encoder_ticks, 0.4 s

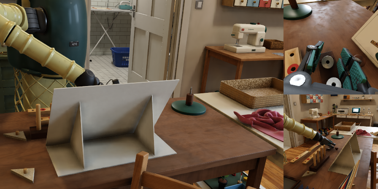R joints 110 48 45 111 25 10 88, 812 -143 40, 58 57 -58, 58 -79 -19, 46. Torso joints 577. Camera 1692 -1020 567, -64 69 -33, 71 70 8
3304,2599,2560,3309,2338,2165,3047,46,577

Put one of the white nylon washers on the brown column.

3304,2598,2560,3309,2338,2164,3047,0,577
